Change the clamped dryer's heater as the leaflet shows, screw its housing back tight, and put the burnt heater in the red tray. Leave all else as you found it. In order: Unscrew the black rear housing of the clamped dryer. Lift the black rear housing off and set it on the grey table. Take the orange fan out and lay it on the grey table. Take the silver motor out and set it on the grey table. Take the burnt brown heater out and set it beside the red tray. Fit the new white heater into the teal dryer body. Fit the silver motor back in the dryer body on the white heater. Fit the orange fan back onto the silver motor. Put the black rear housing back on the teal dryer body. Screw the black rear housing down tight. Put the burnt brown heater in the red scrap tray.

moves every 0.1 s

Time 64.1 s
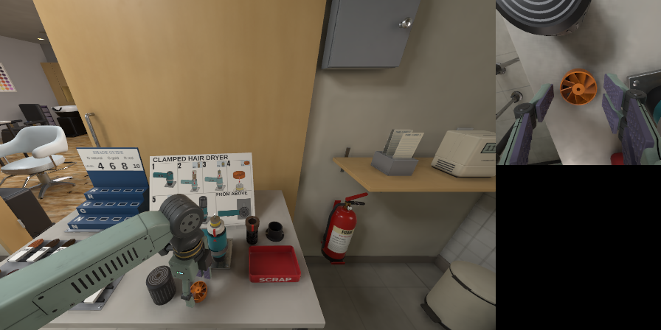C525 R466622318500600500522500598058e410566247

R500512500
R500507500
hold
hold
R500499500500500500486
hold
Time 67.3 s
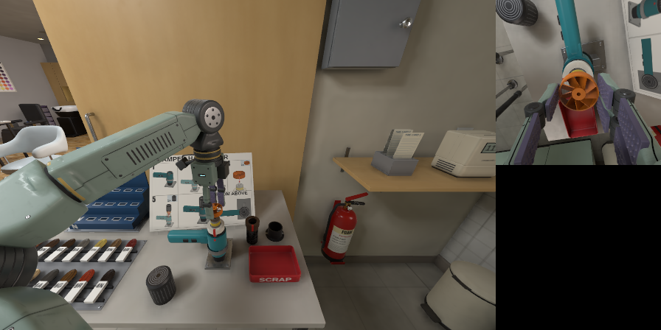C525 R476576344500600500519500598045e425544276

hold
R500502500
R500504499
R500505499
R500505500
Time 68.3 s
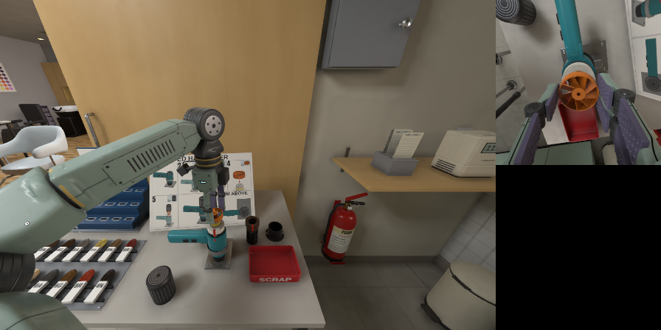C525 R476580343500600500519500598045e424546275

R500506500
R500504500
hold
hold
R500501500500500500510
R500501500500500500508
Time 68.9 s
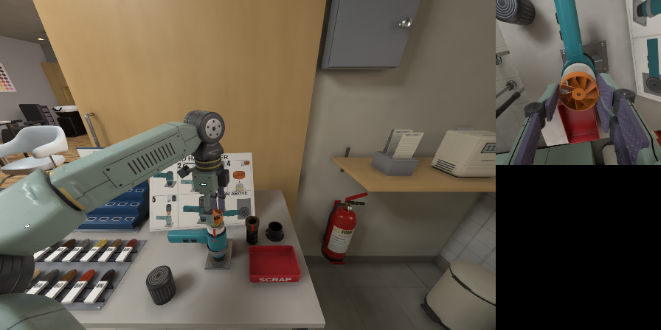C525 R476581343500600500519500598046e423546275

hold
hold
R498494499500500500508
R495484496
R486479489500499500500
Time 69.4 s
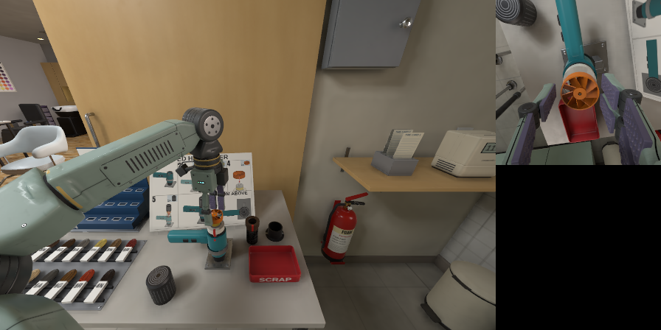C525 R475579343500600500518500598057e423545274

R473481480
R463491472500499500513
R459501468500499500500e482516461
R459512468e483519460
R462521471499499501500e489511454
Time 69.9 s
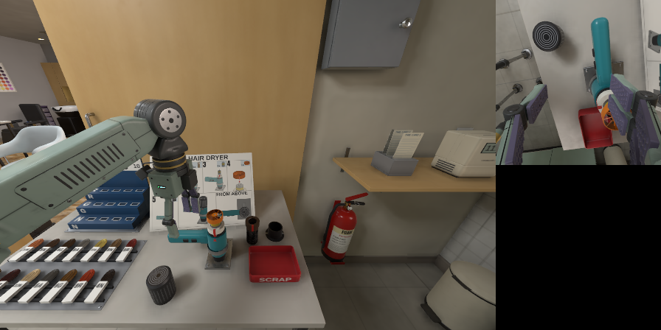C525 R458576329501600501517499599075e416550256

R465529474e492511454
R470537477499499500500e492518460
R477542483500499500500e496513465
R483545488e498510471
R490539492500499500500
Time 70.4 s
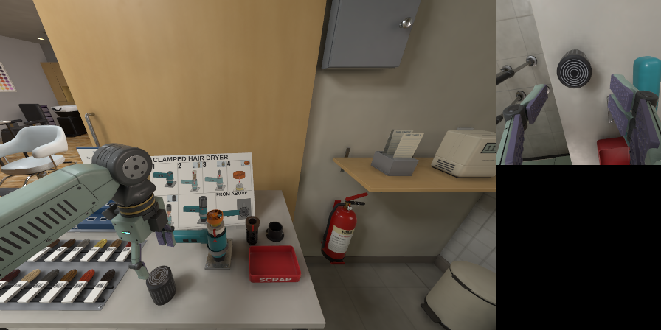C525 R444595318500600500515500599075e413556236

R496530496
R499519499
R500507500
hold
hold
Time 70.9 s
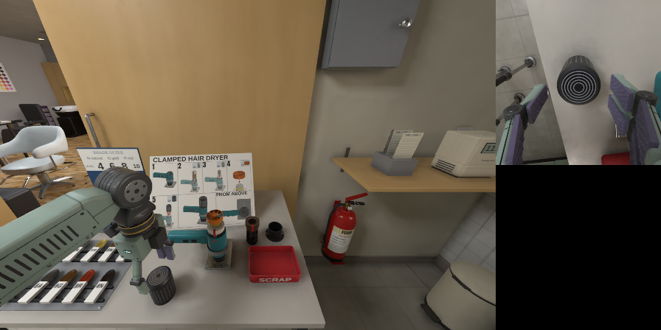C525 R442604317500600500515500599075e412561234

R500510500
R500521501
R500529501
R500529500500500500489
R500522499
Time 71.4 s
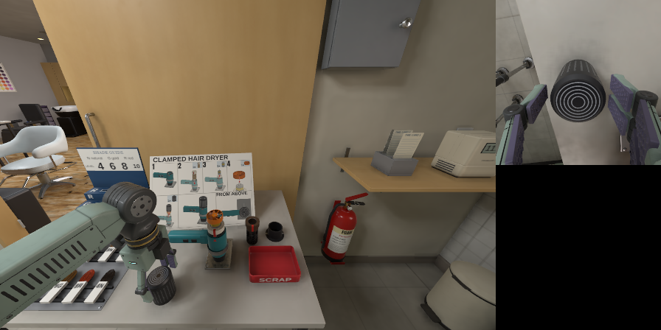C525 R442615317500600500515500599074e411565234

R500516500
R500509500
hold
hold
R500499500500500501486
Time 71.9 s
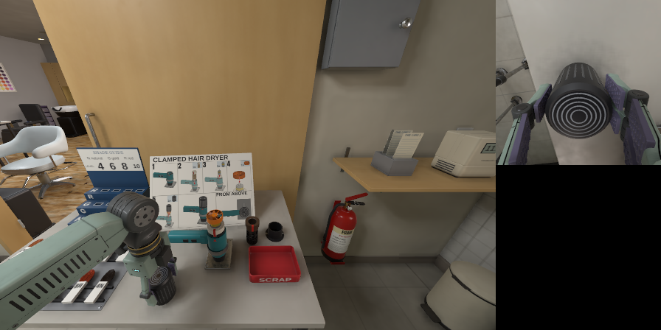C525 R442619317500600500515500599064e411567233

hold
R500500500500500500500
hold
hold
hold
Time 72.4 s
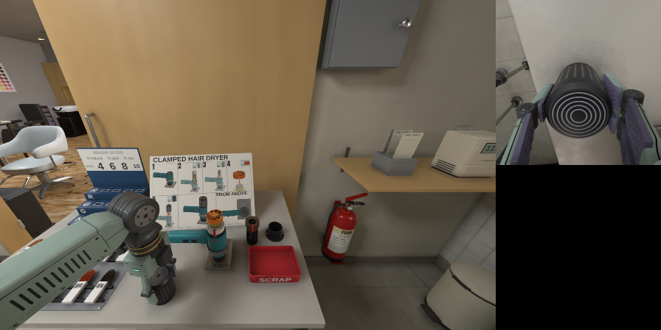C525 R442619317500600500515500599057e411567233

hold
R500500500500500500490
hold
hold
hold
hold
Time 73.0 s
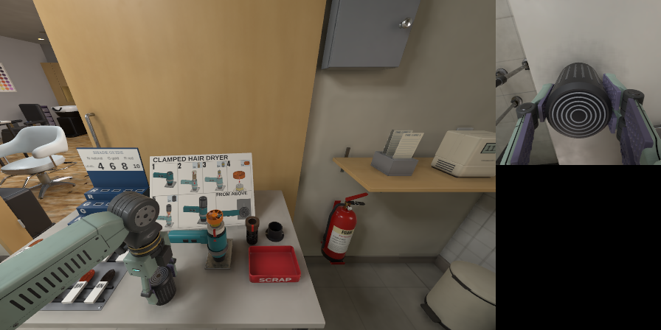C525 R443619317500600500515500599057e411567233

R500487500500499500500
R500473501500497500500
R502458502500493500500e505480504
R505450503500490500500
R508447506500489500500
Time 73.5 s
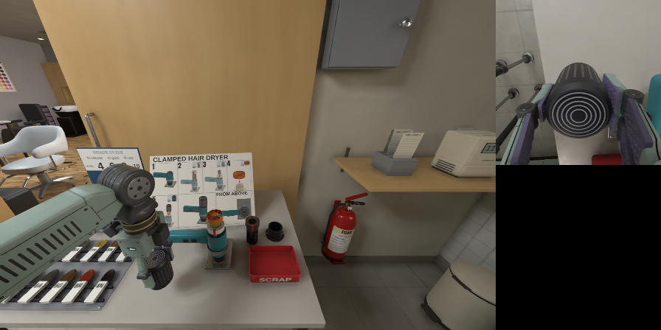C525 R444600318500600500504500600057e413559235

R512448509500488500500e510470515
R516451512500488500500e508478524
R521454516499489500500e503489535
R527457520499488499500e504492544
R531463524500488499500e509487544
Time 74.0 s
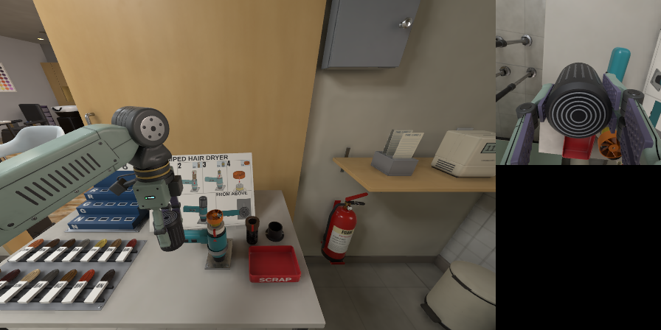C525 R454576326500600500482500598057e416548249

R535471527500488500500e514483543
R539477529500488500500e518480542
R539487530500489500500e520480537
R537495529501490500500e521482532
R527504521501492500500
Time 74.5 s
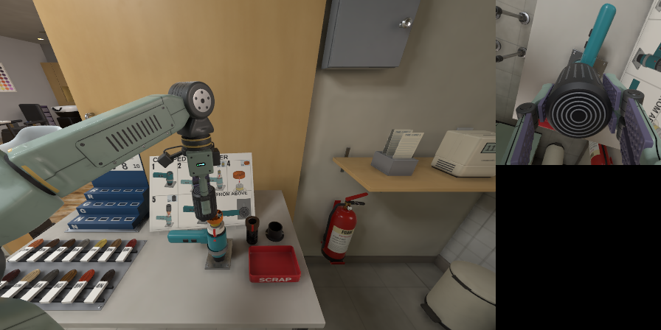C525 R473567341499600500463500593057e426538270

R517509513501494500500
R508507506
hold
hold
hold
R499509500
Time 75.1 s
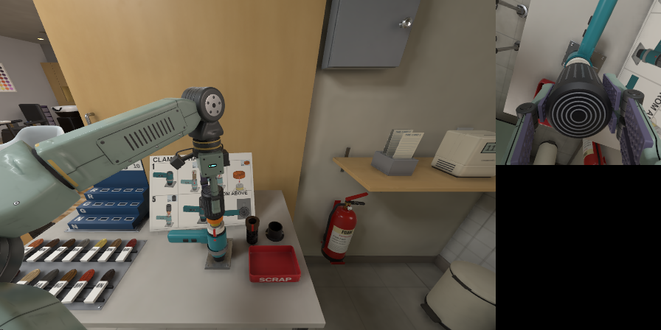C525 R476570344500600500460500591057e428537273

R499519500
R499526500
R500528500
R500524500500500499500
R500517500
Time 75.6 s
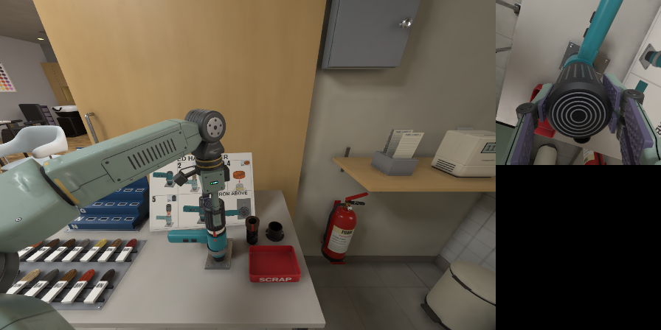C525 R476582344500600500460500592057e425541272

R499510500
hold
hold
hold
R501500500
R501502500
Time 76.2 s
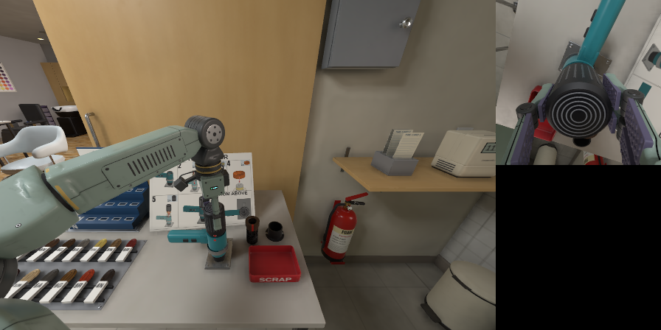C525 R476584344500600500460500591057e424542272

R500504500
R499504500
R500503500
R500501500
hold
hold
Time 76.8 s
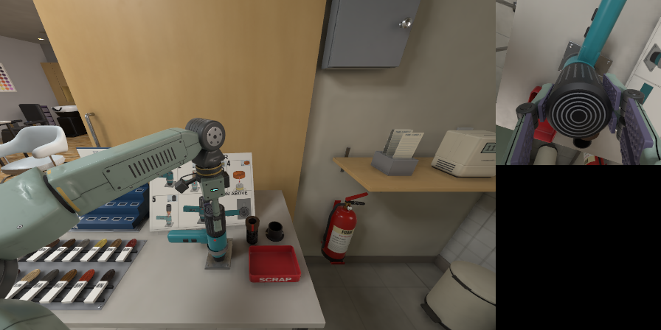C525 R476586344500600500460500592057e424543272

R500501500500511500500e497508505
R500501500500524500500
R500501500500538500500
R500501500500549500500
R500501500500555500500
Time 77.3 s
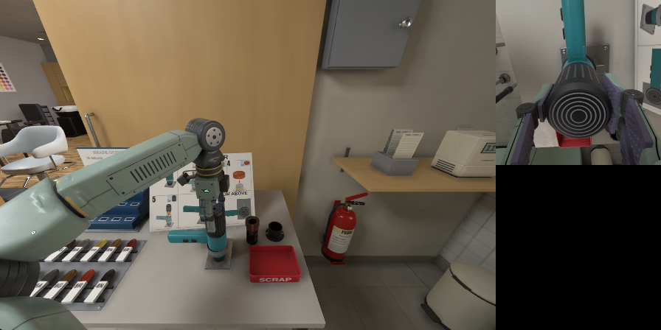C525 R476586344500600500518500598057e422550276

R500501499500556500500e496516508
R500501499500555500500e498508504
R500501499500555500500e499502500
R500501499500557500500e500499498
R500501499500557500500e499501499
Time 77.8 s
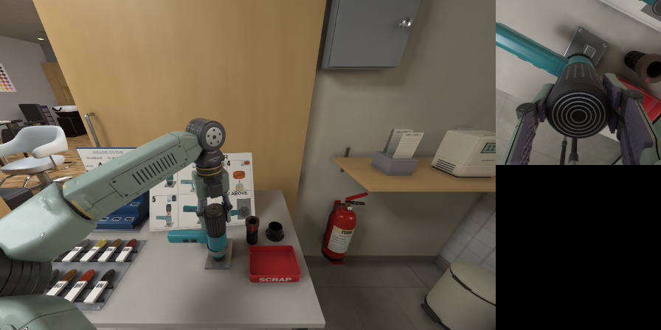C525 R476586344500600500592500540057e421553279

R500501499500556500500e499499498
R500501498500557500500e499501499
R500501498500556500500e499501498
R499501498500555500500e499500498
R499501498500555500500e499501499
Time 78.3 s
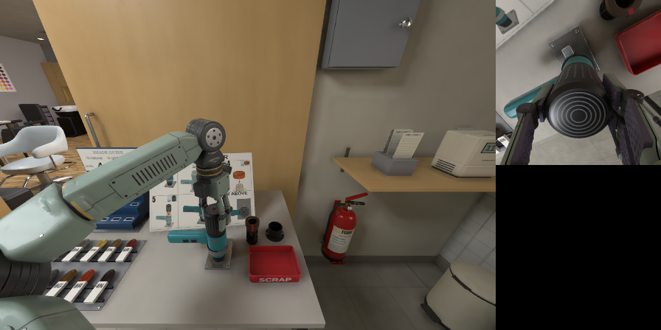C525 R476586344500600500583500444057e421554278

R499501498500556500500e500499498
R499501498500556501500e499504501
R499501498500556501500e500501500
R499501499500555501500e499502501
R499501499500555501500e500499499
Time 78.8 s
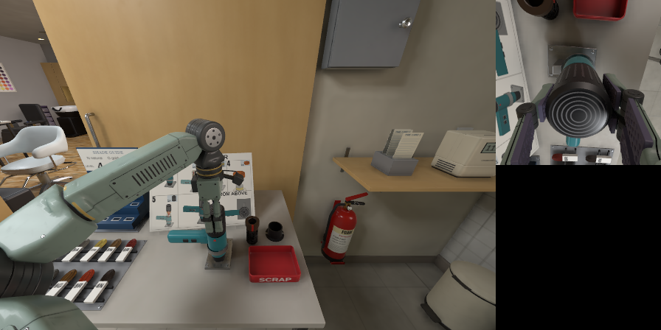C525 R476586344501600500499500400057e421555279

R498501499500555501500e500498498
R498501499500556501500e499500498
R498501499501555501500e499498497
R498502499501556500500e499500498
R498501499500556500500e499500498
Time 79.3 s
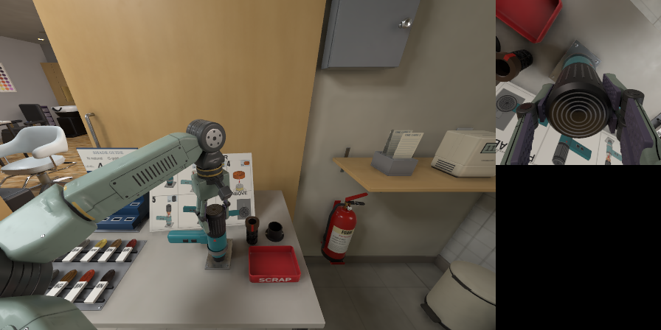C525 R476586344500600500416500446057e421554279

R498501499500556500500e500499498
R499502500500556500500e499502499
R499501500500553500500
R499501500500544500500e497512505
R499501500500533500500e499500498
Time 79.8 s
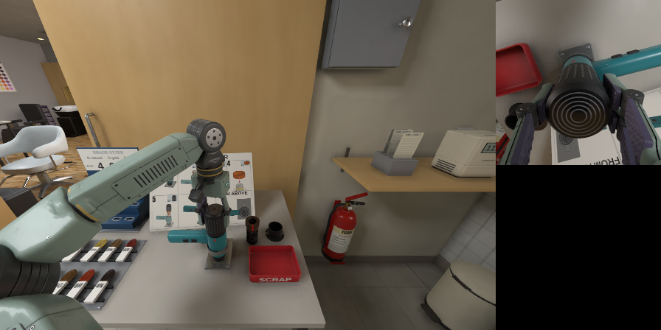C525 R476586343500600500405500532057e420557280

R499501500500518500500
hold
R499501500500501500500
hold
R499501500500500500511
hold
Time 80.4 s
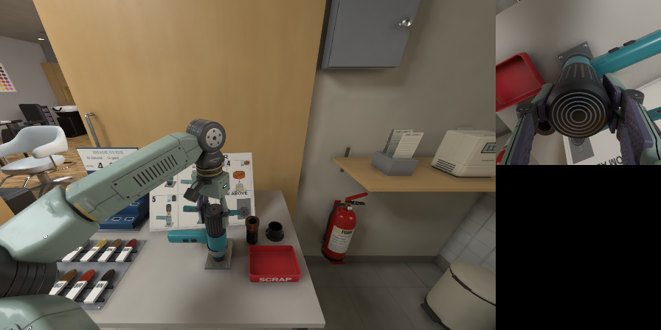C525 R476586344500600500409500542058e421556280

hold
hold
R500500500500498500500
R500500500500489500500e501492495
R500500500500477500500
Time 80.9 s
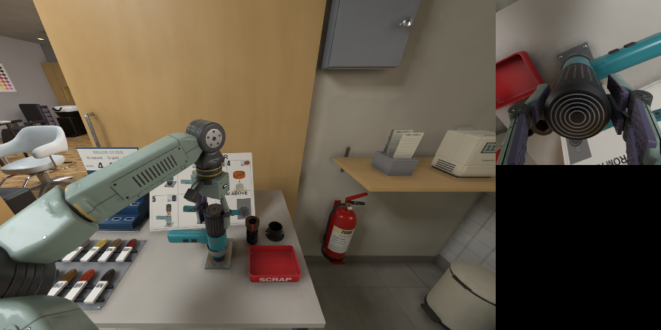C525 R476587343500600499407500536068e421555279

R500500500500462500500
R501500500500451500500
R500500500500445500500
R500499500501445500500e503486491
R500499500501444500500e501496497
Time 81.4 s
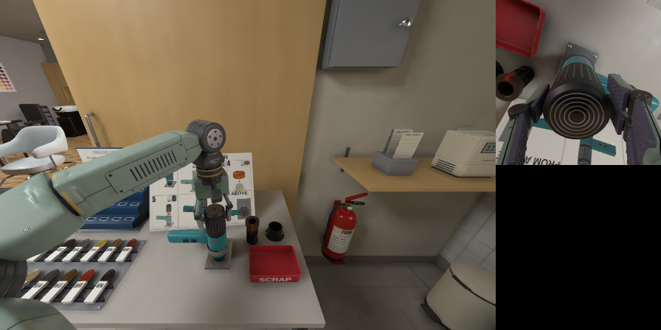C525 R476587344500600500411500455068e423546274

R500500500500444500500e499501500
R500500500500444499500e499503501
R500500500500444500500e499502501
R500500500500444500500e501497498
R500500500500445500500e501498499
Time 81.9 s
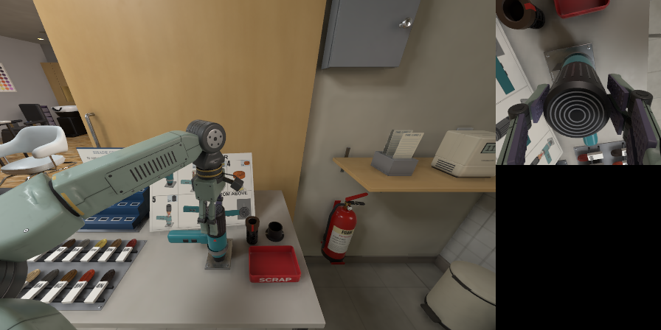C525 R476587344500600500491500400068e423545274

R500500500500445500500e499503501
R500500500500445500500e500500500
R500500500500444500500e499501500
R500499500500444500500e500499499
R500500500500444500500e500500499
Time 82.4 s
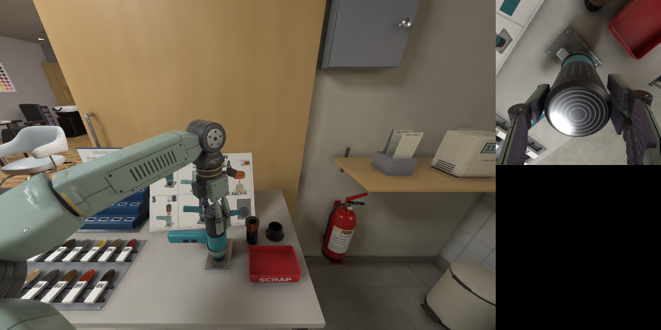C525 R476587344500600500580500440068e423546274

R500500500500446500500e499503501
R500500500500444500500e499501500
R500500500500445500500e500499499
R500500500500444500500e500499499
R500500500500445500500e499501500
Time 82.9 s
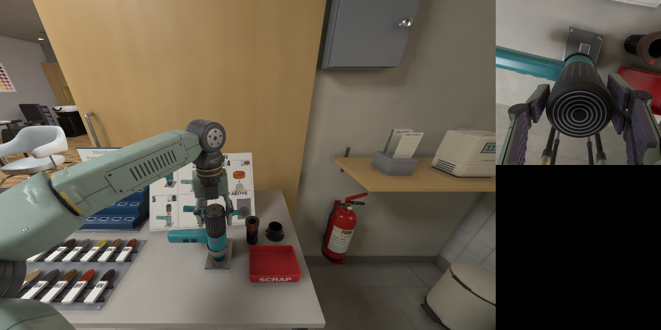C525 R476586344500600500594500533068e423545274

R500500500500444500500e499501500
R500500500500445500500e499502500
R500500500500443500500e501498498
R500500500500445500500e500500500
R500499500500444500500e501497498
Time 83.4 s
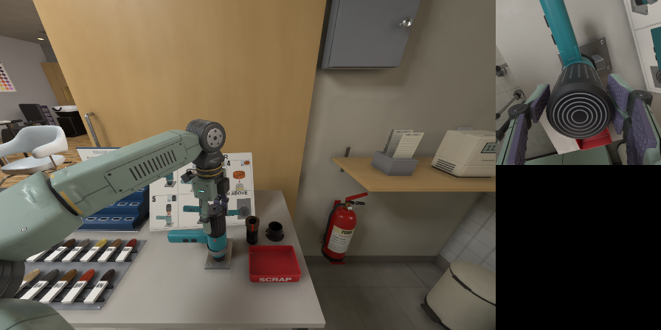C525 R476586343500600500523500597068e423545273

R500500500500446500500e500499499
R500500500500455500500
R500500500500467500500e503492496
R500499500500482500500
R500500500
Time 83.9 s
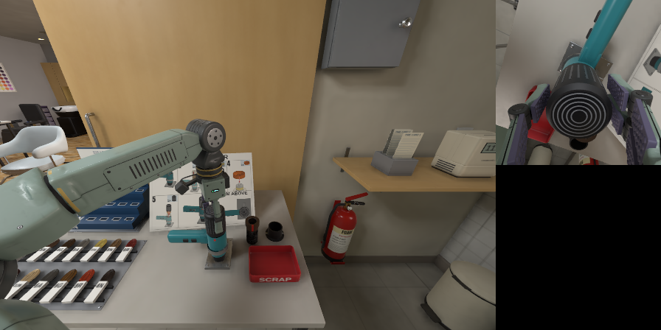C525 R476586343500600500455500589068e424543272

R500500500500499500500
hold
hold
R500500500500501500481
hold
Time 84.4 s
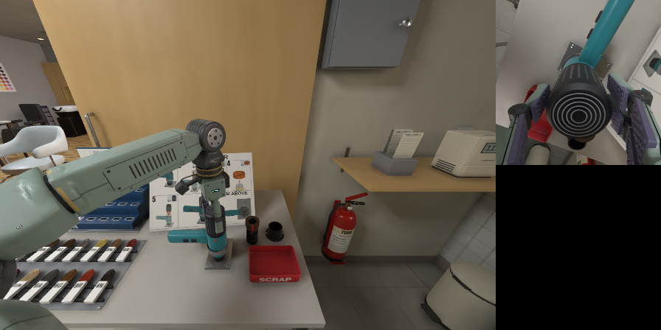C525 R476586343500600500454500589068e424542272

hold
hold
hold
hold
R500501500500502500500
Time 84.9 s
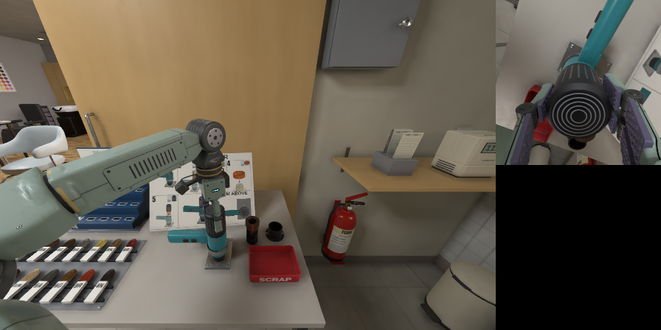C525 R476586343500600500454500589058e424542272

R500501500500511500500
R500501500500523500500
R500501500500538500500
R501501500500550500500
R501501500500555500500
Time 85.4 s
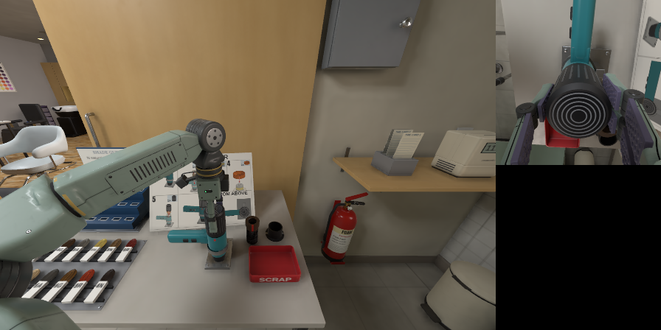C525 R476586344500600500502500600058e422549275

R501501499500556500500e495519510
R500501499500555500500e497512506
R500501499499556500500e499503501
R500501499499558500500e500502501
R500501498499556500500e500500499
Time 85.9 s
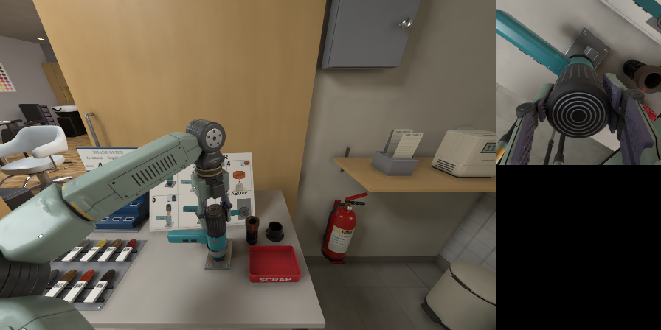C525 R476586344500600501586500552058e421554278

R500501498499556500500e500499499
R500501498499556500500e499502500
R500501498499557500500e500499499
R499501498500557500500e499501499
R499501498500557500500e499500499
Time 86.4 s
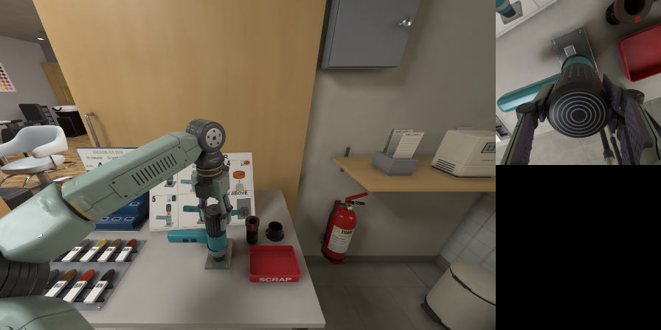C525 R476586344501600501589500455058e421554278

R499501498499555501500e500499499
R499501498499555501500e500501501
R499501498500556501500e500499499
R499501498500558501500e500500500
R499501499500557501500e500499499
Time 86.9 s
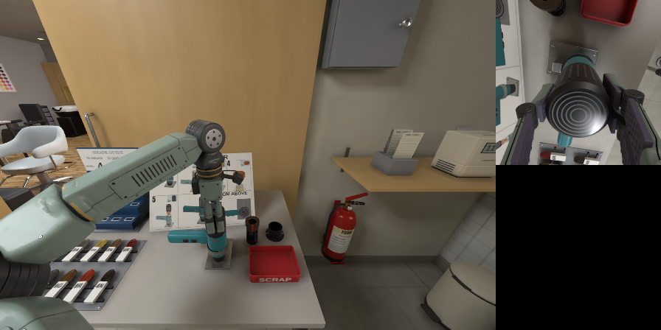C525 R476587344501600500510500401057e421554278

R499501499500556501500e500498498
R498501499500557500500e499501499
R498501499500556500500e500499498
R498501499500557501500e499505502
R499501499500556501500e499502500
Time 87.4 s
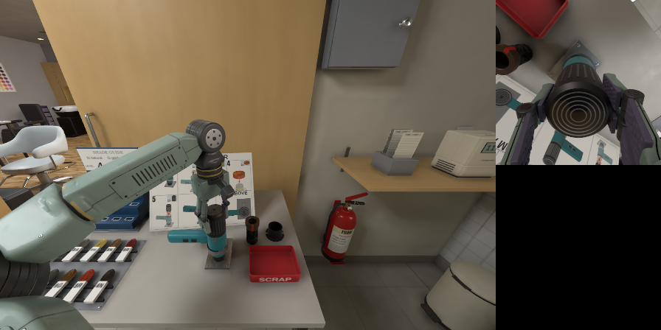C525 R476587344500600500421500438057e421554279

R499501499500555500500e499502501
R499501499500555500500e499500499
R499501500500555500500
R499501500500546500500e498512506
R499501500500534500500e499506502
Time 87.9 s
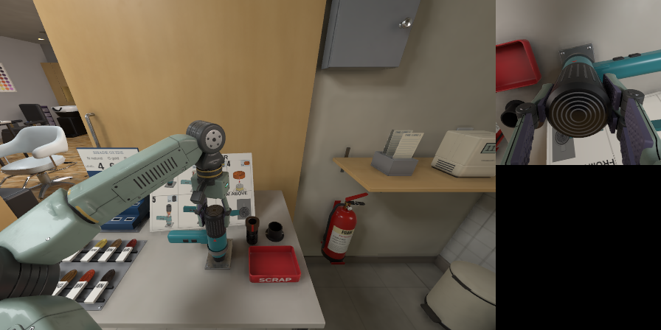C525 R476587344500600500404500527057e420558280

R499501500500518500500
hold
hold
hold
R499501500500500500511
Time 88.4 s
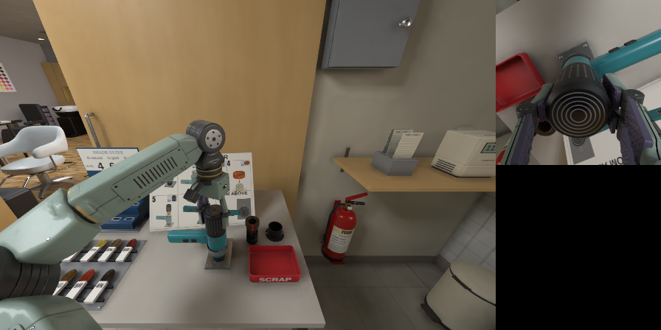C525 R476587344500600500409500542057e420558280

hold
hold
hold
hold
hold
R500499500500494500500
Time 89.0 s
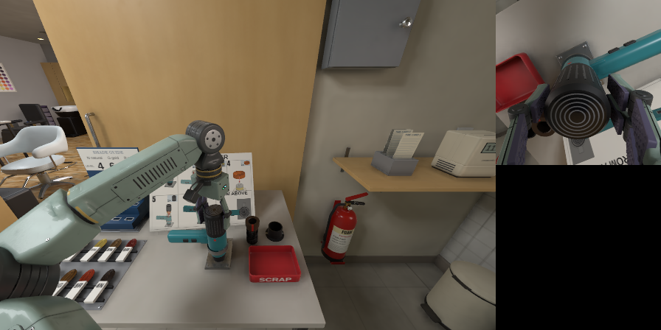C525 R476587344500600500409500542069e420558280

R500499500500483500500
R500500500500469500500e502484490
R500500500500455500500
R500500500500446500500
R500500500500443500500
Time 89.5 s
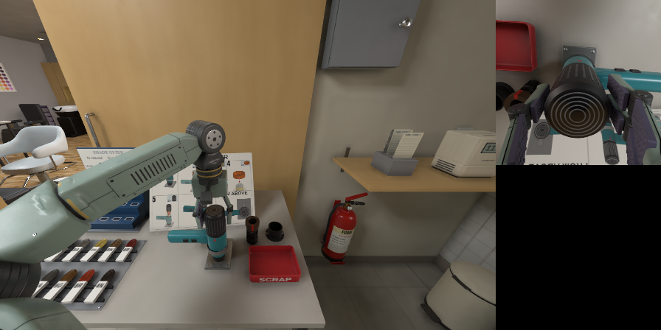C525 R476587344500600500402500483069e422550276

R500500500500443500500e504486492
R500500500500443500500e500499499
R500500500500450500500e499501500
R500500500500461500500
R500500500500475500500e500499499
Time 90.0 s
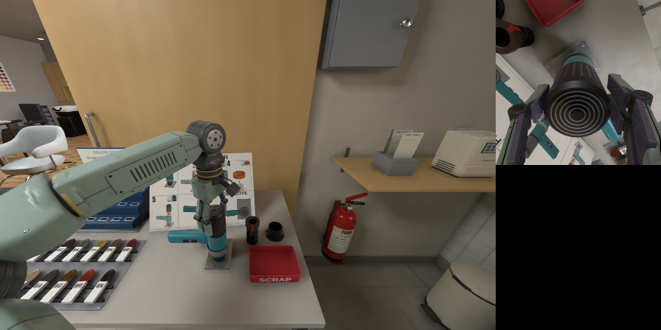C525 R476587343500600500454500411069e423545273

R500500500500489500500
hold
hold
hold
R500500500500500500481
hold
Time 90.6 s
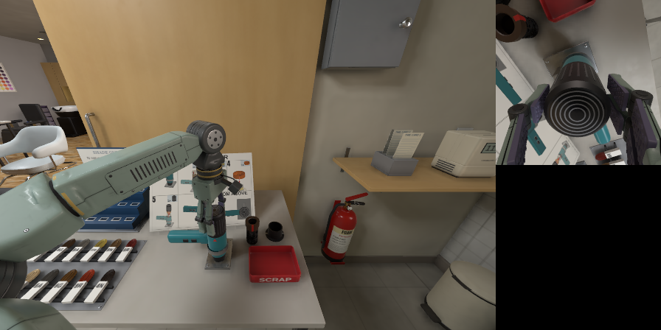C525 R476587344500600500463500407069e423546274

hold
hold
hold
hold
hold
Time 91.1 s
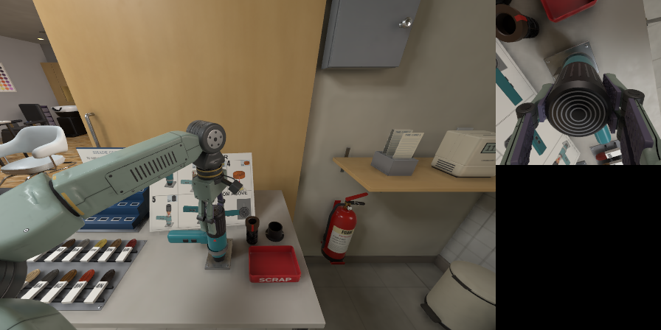C525 R476587344500600500463500407057e423546274

hold
R499500499500506500490
R499500499500515500500
R500501499500527500500
R500501499500538500500
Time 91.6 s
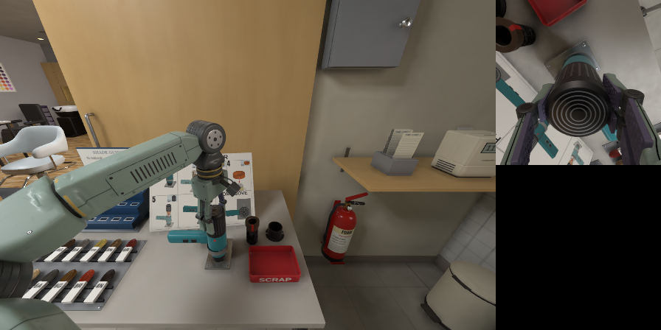C525 R476587344500600500446500416057e422549275

R499501499500546500500
R499501499500548500500e497514507
R499501499500545500500e499504501
R499501499500537500500
R499501499500529500500e499503501
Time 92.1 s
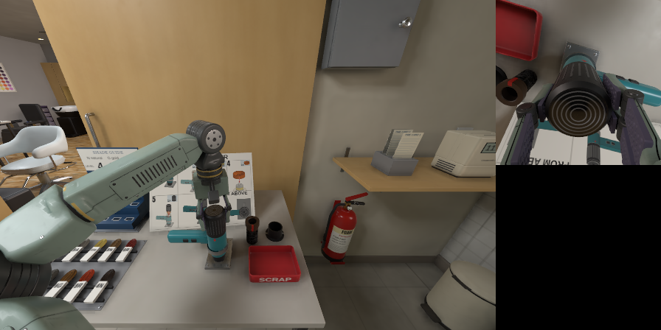C525 R476587344500600500403500478057e420555279

R499501499500521500500e501495497
R499501499500516500500e501493495
R499500499499515500500
R499500499499515500500
R499500499500515500500
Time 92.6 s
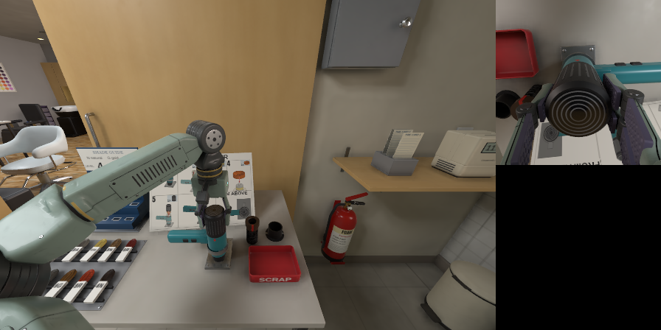C525 R476587344500600500400500508057e421554278

R499500499500513500500
R499500499500509500500
R499500499500507500500
R499500499499506500500
R499500499499506501500
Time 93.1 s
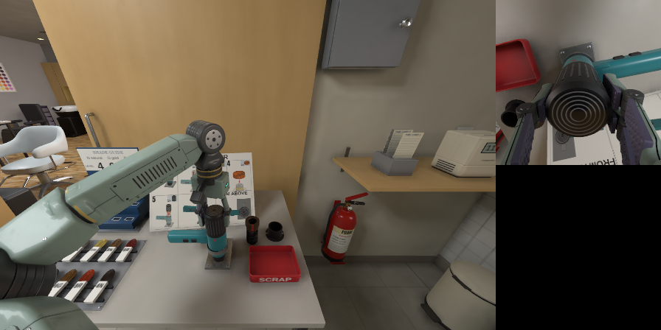C525 R476587344500600500403500522057e420556280

R499500499500506500500
R499500499500506500500
R500500500500499500500
hold
hold
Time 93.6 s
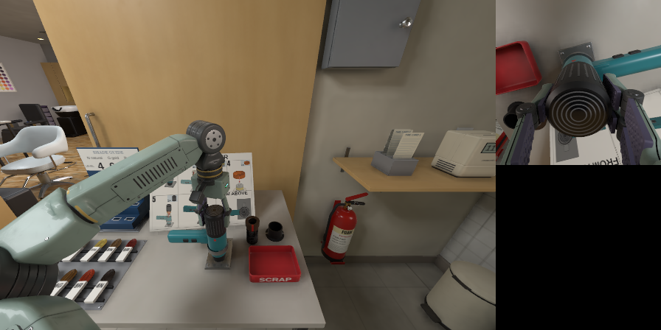C525 R477587344500600500403500525057e420557280

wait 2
R500500500500502500500
R500500500500504500500
hold
R500500500500503500511
hold
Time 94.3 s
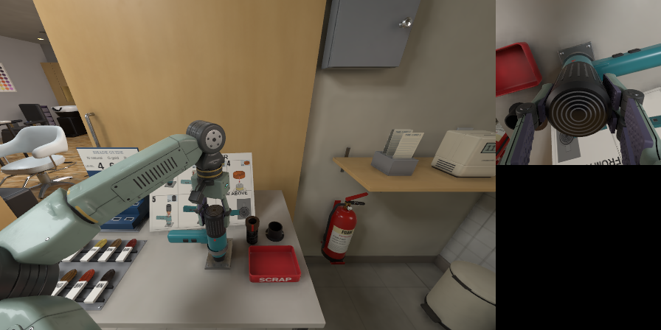C525 R477587344500600500404500527057e420557280

hold
hold
hold
hold
hold
